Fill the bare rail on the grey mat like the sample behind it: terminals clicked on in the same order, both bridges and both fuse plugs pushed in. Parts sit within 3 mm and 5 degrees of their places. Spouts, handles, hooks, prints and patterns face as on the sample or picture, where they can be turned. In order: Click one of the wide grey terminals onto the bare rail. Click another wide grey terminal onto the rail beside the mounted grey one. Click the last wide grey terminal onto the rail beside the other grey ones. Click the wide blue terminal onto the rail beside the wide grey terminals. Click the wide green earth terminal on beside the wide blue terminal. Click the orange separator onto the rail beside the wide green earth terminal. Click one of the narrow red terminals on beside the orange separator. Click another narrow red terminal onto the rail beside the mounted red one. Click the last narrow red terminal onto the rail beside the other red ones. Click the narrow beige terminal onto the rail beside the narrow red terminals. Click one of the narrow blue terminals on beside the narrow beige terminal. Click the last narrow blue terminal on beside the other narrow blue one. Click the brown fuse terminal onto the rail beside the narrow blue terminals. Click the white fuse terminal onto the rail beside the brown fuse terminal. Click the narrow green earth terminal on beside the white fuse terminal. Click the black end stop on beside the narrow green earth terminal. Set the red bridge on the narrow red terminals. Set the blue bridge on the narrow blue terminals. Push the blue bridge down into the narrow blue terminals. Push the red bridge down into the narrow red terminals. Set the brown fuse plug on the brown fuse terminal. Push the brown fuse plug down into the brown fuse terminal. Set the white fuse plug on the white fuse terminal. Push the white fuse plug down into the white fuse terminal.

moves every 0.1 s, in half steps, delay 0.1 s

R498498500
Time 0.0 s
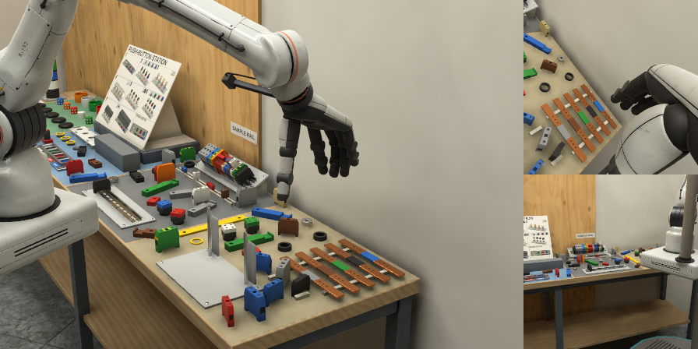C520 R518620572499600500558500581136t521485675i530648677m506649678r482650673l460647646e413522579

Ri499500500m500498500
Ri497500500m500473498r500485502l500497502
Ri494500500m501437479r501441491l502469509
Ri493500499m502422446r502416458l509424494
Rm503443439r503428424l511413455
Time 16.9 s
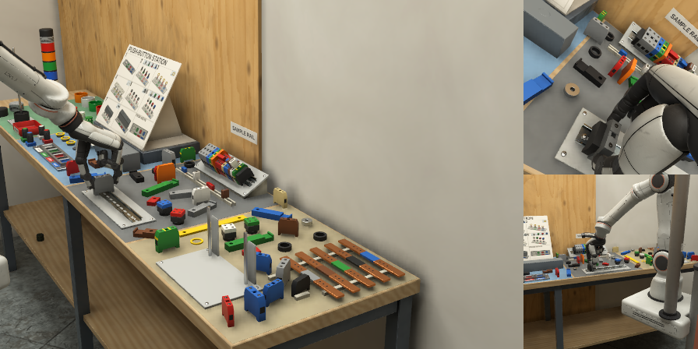C520 R388675720499600501586500551030t519531676i521602678m509564589r485561579l469560573e319553626

R500492498
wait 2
R500496500t502521495i503478495
Rt501507499i501493499
R500482498t500499500i500501500
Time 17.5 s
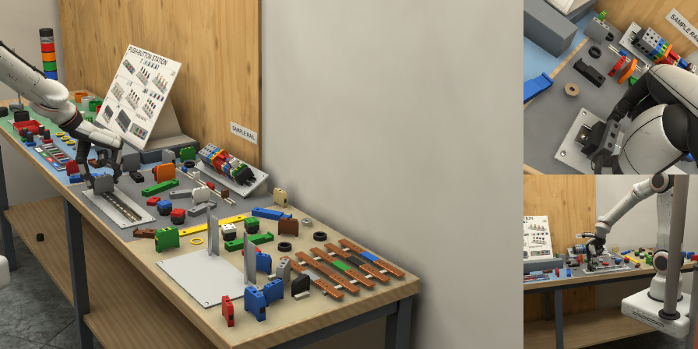C520 R388675720499600501586500552031t520530676i521602678m509564589r485561579l469560573e319553625

R500462498t500499500i500502500
R502432498t500499500i500502500
R503416495500498500500t500498500i500502500m500500501r500500501l500500501
R511408485498496498500t501493500i500507500m500499508r500499502l500500504
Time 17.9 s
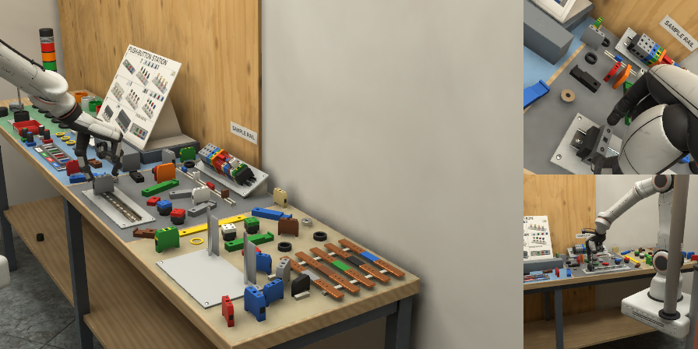C520 R389662720500600501585499552034t520529677i521604678m509564589r485561580l468560573e315552619

R524406472498494498500t501492500i500508500m500497510r500497509l501497507
R543420453498492498500m500498511r500498506l502495506
R558438438498490498500t501497500m500500508r501496506l502496505
R567464427498490498500m500501506r501498505l501498504
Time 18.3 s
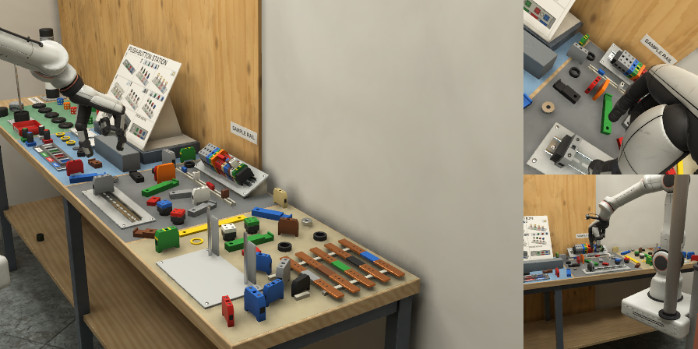C520 R395646712501600500583499556044t521521677i521612678m509561600r486558587l469556580e309552611

R574484421498490498500m500501504
R576494419497490497500i501500500r500500503l501500502
R575498417497490495500r499501502l500501502
R574500418495488495500r499501502
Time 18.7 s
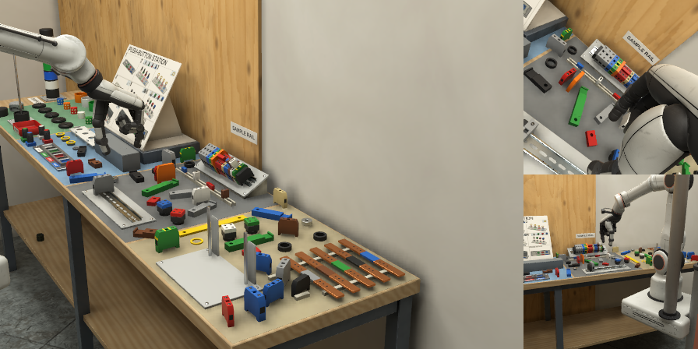C520 R411643696502600499578499562045t521521677i521612678m509562605r487556592l470555583e308552611

R575500417495488495500
R575500417497488495500
R574502420497488495500r500500501
R574500420495488495500
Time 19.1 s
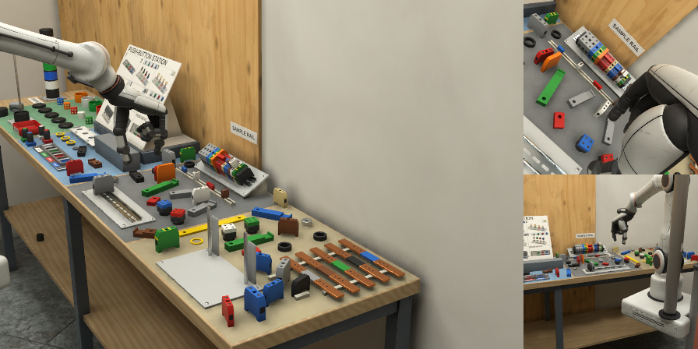C520 R427643678505600498572498569045t521521677i522612678m509562605r486557593l469556585e313552615

R572500420495488497500
R574500418495488497500
R574502418497488495500
R572500420497488495500
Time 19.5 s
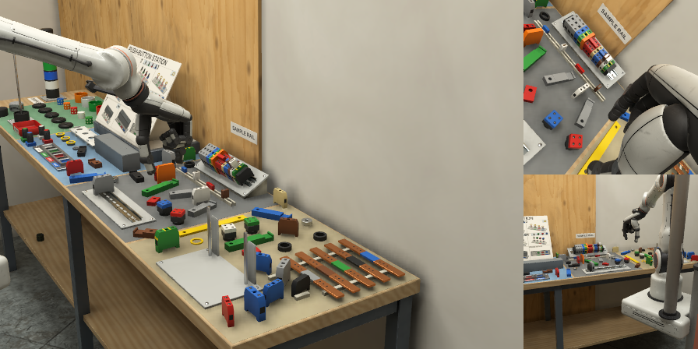C520 R443643661507600496565498576045t521521677i522612678m509562605r486557594l469556585e325553616

R572500420497488495500
R572500420495488495500
R572500420495488495500
R572500420497488497500
